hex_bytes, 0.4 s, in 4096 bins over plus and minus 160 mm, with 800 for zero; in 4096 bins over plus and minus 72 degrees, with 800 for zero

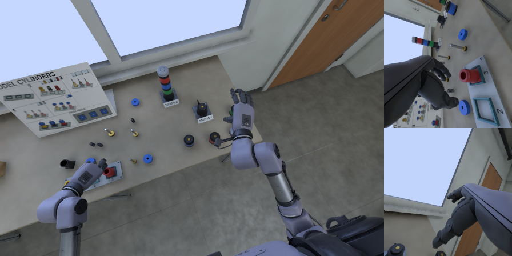R 150 561 313, -13 68 72, 24 -68 69, 96, tips 15 -12 123, 26 105 124, 5 106 125, -16 106 122, -40 102 103. L -427 737 91, -41 82 39, -69 0 -73, 54, tips 15 -12 125, 24 -82 126, 5 -81 125, -11 -40 62, -27 -39 55. Base. Camera 1685, 0 93 36, 100 0 0

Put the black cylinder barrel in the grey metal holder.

8008008008008008000008008008008008008008008008008008008008008008004FFA49A007937EB76864C80080080080080080080080080080580281980380A826800800800
